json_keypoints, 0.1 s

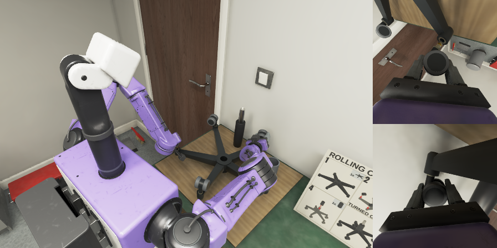R 802 -95 129, 97 18 -18, -25 87 -44, 49. L 452 208 158, 61 49 -63, -79 45 -41, 53. Base. Camera -94 -414 904, 57 55 -62, 68 -74 -3
{"right": {"points": [685.6, -116.8, 150.7, 810.1, -124.8, 144.0, 793.0, -64.7, 113.8]}, "left": {"points": [378.5, 150.0, 233.6, 423.0, 224.8, 143.3, 480.3, 191.7, 173.4]}, "base": [0.0, 0.0, 0.000]}

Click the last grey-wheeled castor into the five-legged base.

{"right": {"points": [684.1, -114.9, 151.0, 807.4, -119.8, 142.1, 793.1, -67.6, 116.7]}, "left": {"points": [377.8, 152.1, 222.3, 427.5, 224.4, 134.7, 476.5, 196.0, 161.5]}}
